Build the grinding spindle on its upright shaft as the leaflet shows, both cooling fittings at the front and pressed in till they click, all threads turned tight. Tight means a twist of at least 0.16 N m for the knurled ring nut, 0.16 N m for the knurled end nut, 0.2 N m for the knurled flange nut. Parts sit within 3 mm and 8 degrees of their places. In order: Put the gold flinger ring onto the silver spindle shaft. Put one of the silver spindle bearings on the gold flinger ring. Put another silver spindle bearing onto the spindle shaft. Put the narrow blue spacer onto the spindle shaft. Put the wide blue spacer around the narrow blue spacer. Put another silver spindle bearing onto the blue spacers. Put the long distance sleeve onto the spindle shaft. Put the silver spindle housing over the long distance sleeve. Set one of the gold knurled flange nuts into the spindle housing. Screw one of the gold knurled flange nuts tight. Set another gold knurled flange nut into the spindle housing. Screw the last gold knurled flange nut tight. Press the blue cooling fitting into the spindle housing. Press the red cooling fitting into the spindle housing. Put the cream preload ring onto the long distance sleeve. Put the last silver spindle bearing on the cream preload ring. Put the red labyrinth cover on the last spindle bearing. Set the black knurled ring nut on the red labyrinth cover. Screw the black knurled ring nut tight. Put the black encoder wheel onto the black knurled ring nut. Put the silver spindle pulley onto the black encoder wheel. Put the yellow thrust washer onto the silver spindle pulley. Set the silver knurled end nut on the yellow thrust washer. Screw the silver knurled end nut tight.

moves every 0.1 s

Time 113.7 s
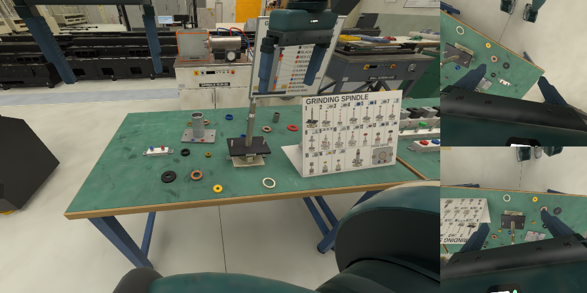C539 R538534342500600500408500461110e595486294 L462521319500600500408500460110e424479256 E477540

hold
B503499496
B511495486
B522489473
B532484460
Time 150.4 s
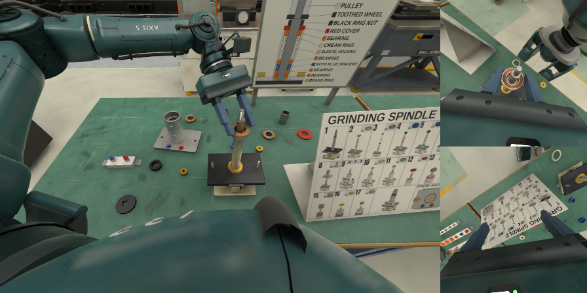C549 R600531298500600500404500527110e614483225 L514568320537567436414499449045e424525326 E515550

L500521500
L500531500
L500542501
L500548500e503519502
L500548500
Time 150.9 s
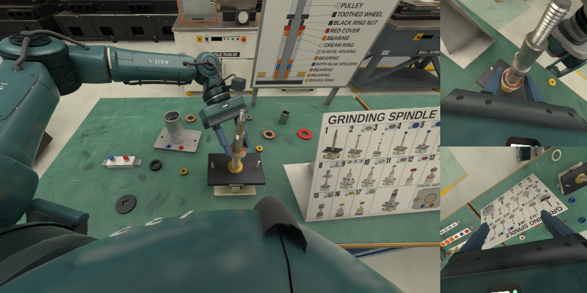C549 R600531298500600500404500527110e614482225 L514589319537566435414498449045e426534327 E515550

L500545500
L500534500501499500500
L500523500
L500511500
hold
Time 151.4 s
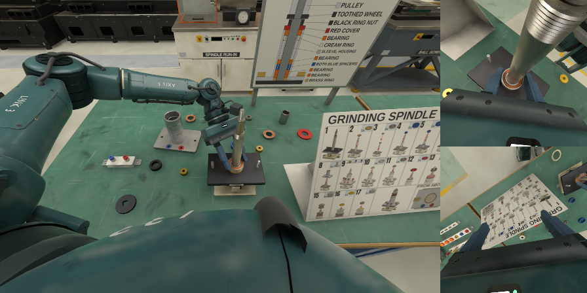C549 R600531298500600500404500527110e614482225 L514602319538567436414499448045e427542327 E515550

hold
L500501500500500500510
hold
hold
hold
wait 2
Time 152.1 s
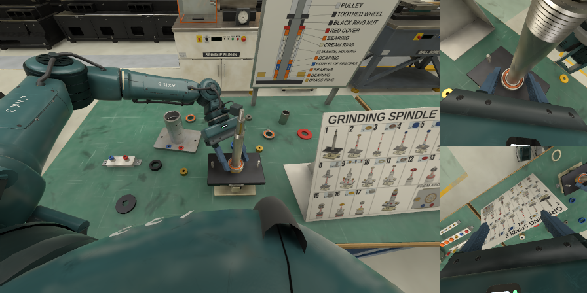C549 R600531298500600500404500527110e614483225 L514603319538567436414499448055e427542327 E515550

L496490514500498500500
L494481529501496500500
L501485538501490501500
L511495542501484501509e509495503
L517500543501482501500
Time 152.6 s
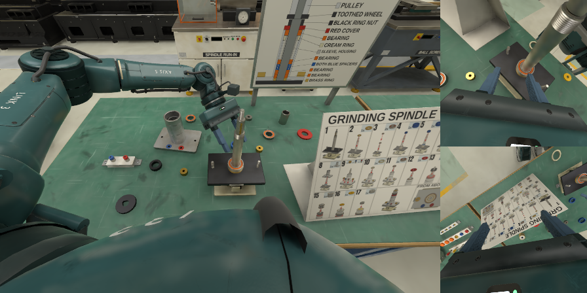C549 R600531298500600500404500527110e614482225 L514597332544568441421499439055e428539328 E515550

L519501541501481501500
L521503538501481501500
L523504536501481501500
L528506531501481500500
L533509528500481499500
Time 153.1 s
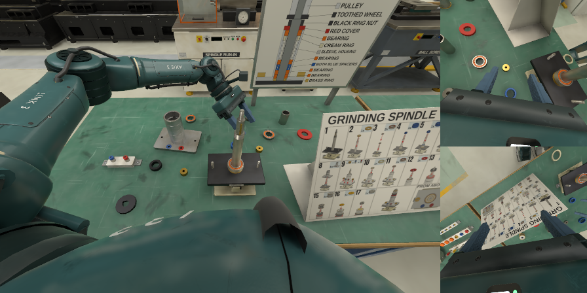C549 R600531298500600500404500527110e614483225 L527599355562570464450499413064e437541330 E515550

L539515526500481498500
L543520525500482498500
L543524523500483499500
L538527519500485499500
L525525512500490499500
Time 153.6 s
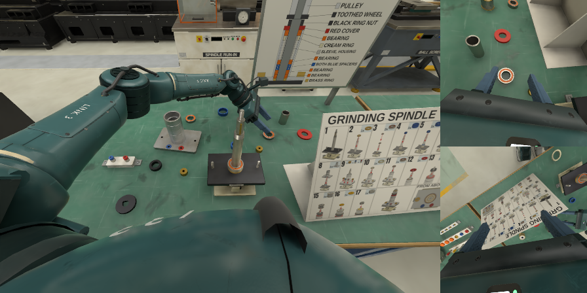C549 R600531298500600500404500527110e614483225 L549610368572568484480499402064e456550329 E515550

L513520506500495499500
L505513502
L503507500
hold
hold
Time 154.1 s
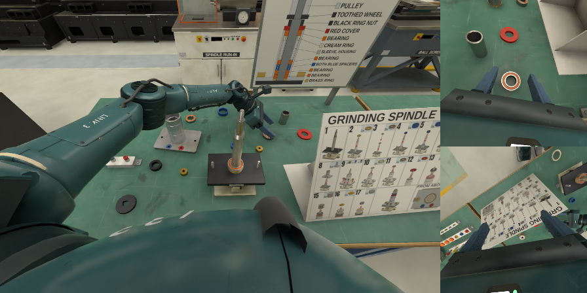C549 R600531298500600500404500527110e614483225 L553616370573567487484499401064e462555327 E515550

hold
hold
L500500501
hold
hold
hold
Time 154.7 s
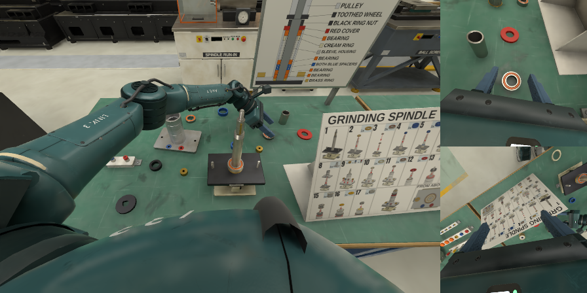C549 R600531298500600500404500527110e614483225 L553616370573567488484499401064e462555327 E515550

L500508500
L500515500500499500500
L500516499
L500512500
L500507500
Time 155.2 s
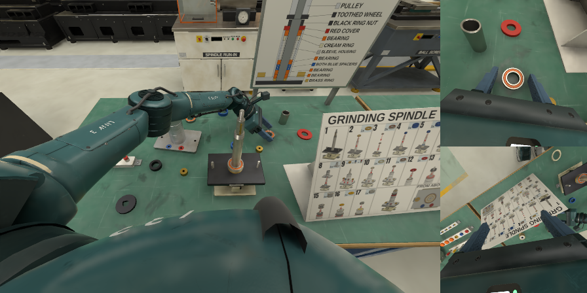C549 R600531298500600500404500527110e614483225 L553623370573567488485499401064e464559325 E515550

hold
hold
L500500500500500500477
hold
hold
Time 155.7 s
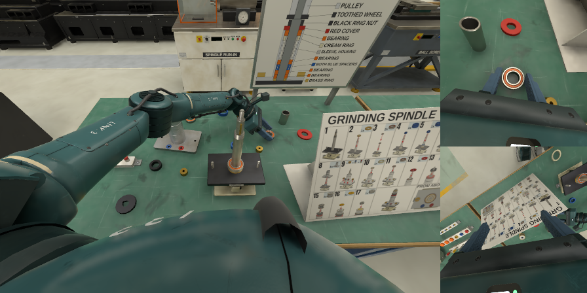C549 R600531298500600500404500527110e614483225 L553623370573567488485499401046e465559325 E515550

hold
hold
hold
L500500500500500500492
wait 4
L500482501e494484506
L499463500e483472510
L494452496500501500500e476466512
